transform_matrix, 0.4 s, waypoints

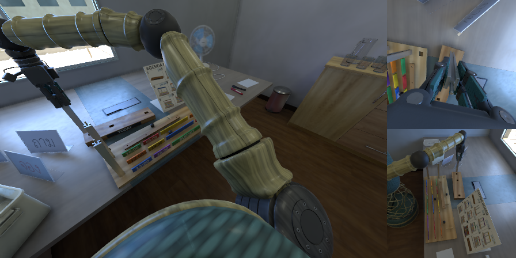R 845 124 245, -1 0 -100, 100 2 -1, 19. Camera 118 -48 545, 58 -43 -69, -59 -81 0
matrix: -0.019 1.000 -0.012 0.845 1.000 0.019 0.003 0.124 0.003 -0.012 -1.000 0.245; gripper: 0.019

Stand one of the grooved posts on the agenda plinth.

matrix: -0.019 1.000 -0.004 0.847 1.000 0.019 0.004 0.125 0.004 -0.004 -1.000 0.236; gripper: 0.000
